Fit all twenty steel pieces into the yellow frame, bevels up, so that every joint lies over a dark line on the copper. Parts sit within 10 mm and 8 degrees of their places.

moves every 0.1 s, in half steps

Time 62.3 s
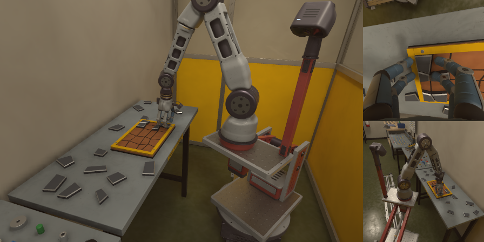C525 R483623509497599514462512408042t518472646i518530646m482526646r482474646e526478481

R495472559493506497500t500501500i500498500m500501500r500500501
R493484592489510498500t500501500i500498500m500499500r500502500
R494502614486512497500t500499501i500501501m500504501r500497501
R490516616486512497500
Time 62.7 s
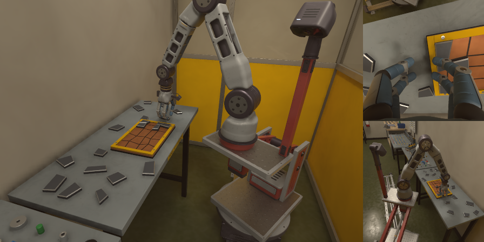C525 R482620525499600507456506410036t518474646i518526646m482524646r482476646e527480490

R492524601488512496500
R495524577492510498500
R498522546494506499500r500499500
R499518523
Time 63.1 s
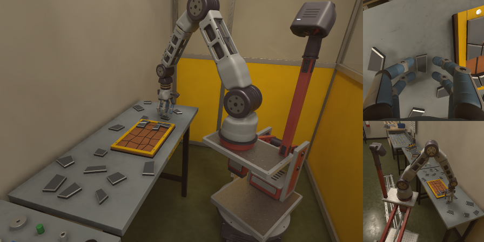C525 R481624541501600499450500413037t518473647i518526647m482526646r482474646e522487503

R498514508
R499512503
R500510500
hold
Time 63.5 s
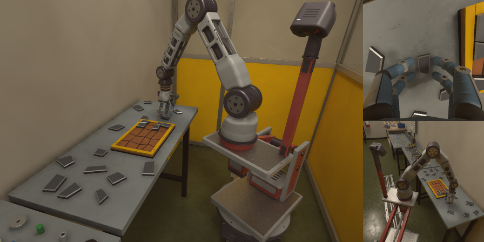C525 R480627542501600499450500413037t518473647i518526647m482526646r482473646e521488504

hold
hold
R499512498
R501524497501500502500
R501528497
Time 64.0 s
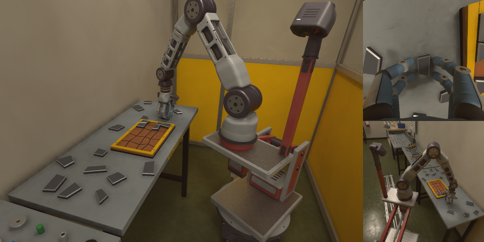C525 R480629542501600500450500413037t518473647i518526647m482526646r482473647e520489505

R502522499
R500514500
R500510500t500502500i500499500m500499500r500502500
Rt500505500i500495500m500495500r500505500
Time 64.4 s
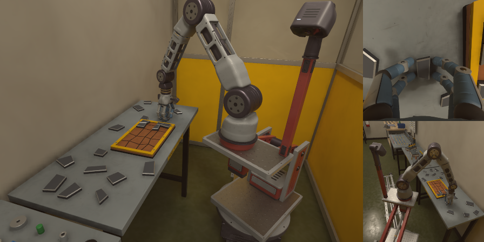C525 R480631542500600500450500413036t518474647i518526646m482526646r482474646e519490506

Rt500509500i500492500m500492500r500508500
Rt500505500i500495500m500496500r500504500
Rt500505499i500494499m500494499r500506499
R501510497498500501500t500508497i500489496m500489496r500511496
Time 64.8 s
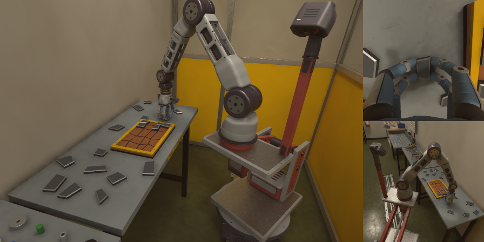C525 R480631542500600500450500413027t518478647i518522646m482521646r482479646e519490506

Rt500511496i500486495m500486495r500514495
Ri500487496
Rm500488496
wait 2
R499494498
R501480497
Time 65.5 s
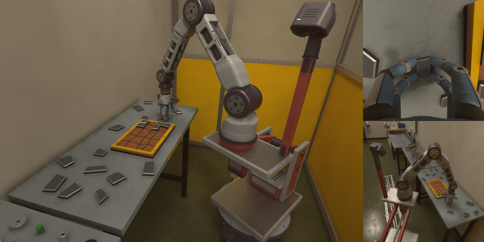C525 R480631541500600500450500413023t518480646i518520645m482519645r482480645e519490506

R495462493500498500500
R489452481502496499500
R471452454507490495500
R455458429509484492500
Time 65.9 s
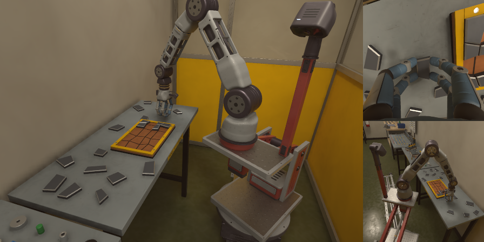C525 R478623537501600501453502412023t518480646i518520645m482519645r482480645e521486499

R443472411511478488500
R442484406512478489500
R450494418509482492500
R462500439505486494500
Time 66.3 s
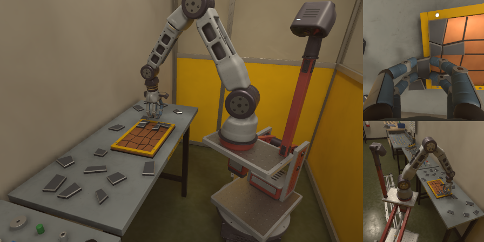C525 R467619520508599510467512406023t518480646i518520646m482519645r482480645e516484487

R478510464504492495500
R489516481502496499500
R497518495
R499518498
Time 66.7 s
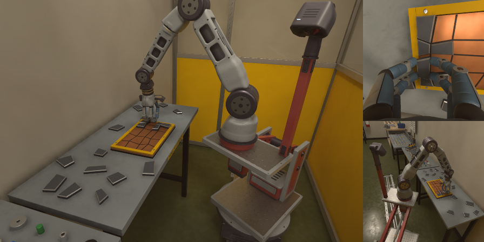C525 R464622515510599512471514405023t518480646i518520646m482519645r482480645e512486485

R500516500
R500512500
hold
R500504500
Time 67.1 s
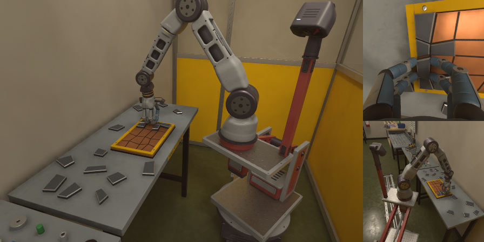C525 R464624515510599512471514405023t518480646i518520646m482519645r482480645e511487485

hold
hold
hold
R500502500502500496500
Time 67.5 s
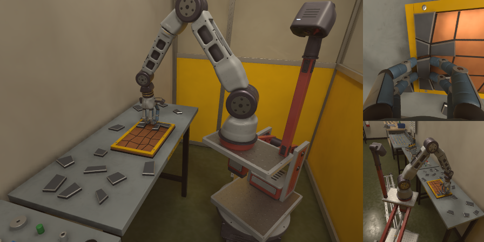C525 R464625515510599512471514405023t518480646i518520646m482519645r482480645e510488485

R500506500503500493500
R498508501501500494500
R498506501
R500506500
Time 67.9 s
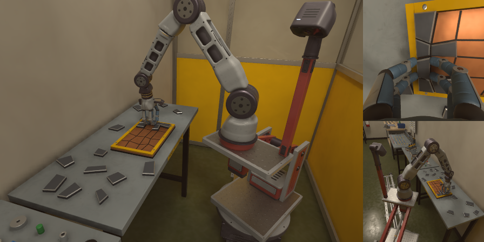C525 R464626515513598513471516405023t518480646i518520646m482519645r482480645e508489486

hold
hold
R500500500
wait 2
Rt500504499i500493498m500494498r500506498
Rt500499500i500499500m500499500r500501500
Ri500501500m500501500r500499500
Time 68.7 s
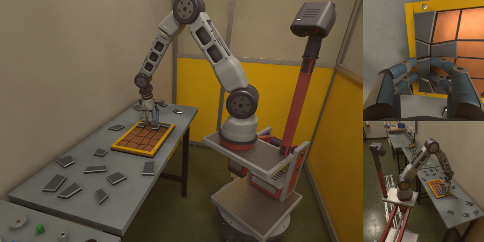C525 R464626515513598513471516406024t518480646i518520646m482520645r482480645e508489486

hold
R500502500t500500499i500501500m500501500r500499500
Rt500499500
Rt500499500
Rm500502500
hold
R500496500
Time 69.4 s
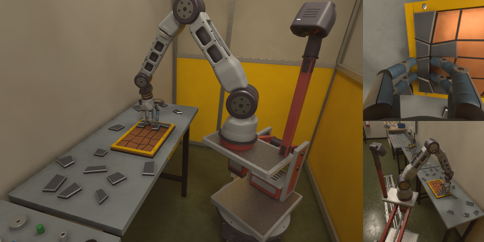C525 R464626515513598513471516405027t518478646i518521646m482521645r482479645e508489486

R500488500
R499478506499498498500t500496500i500504500m500505501r500496500
R497468514t500492500i500509500m500508501r500492500
R492468537498496501500t500489501i500511501m500511501r500489501
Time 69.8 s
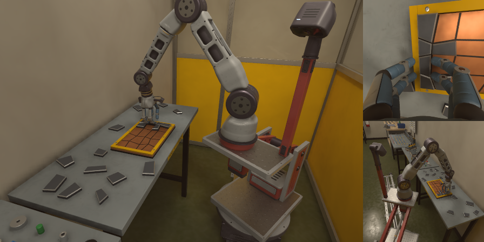C525 R464622516513598512472516405034t518474646i518525646m482525646r482475646e510488485

R485474566498492504500i500509501r500491501
R478486595495488503500
R477494611495486503500
R473500619495484503500
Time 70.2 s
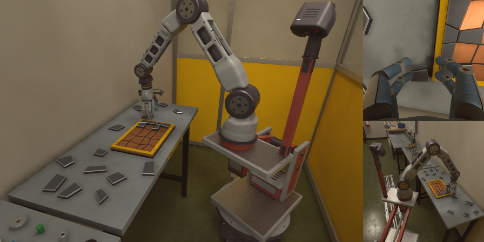C525 R460619533510599510479512403050t518467647i518533647m482533646r482467647e511490494

R474500620495484503500r500499500
R474500620496486505500
R474500620496486505500
R473500619495484503500
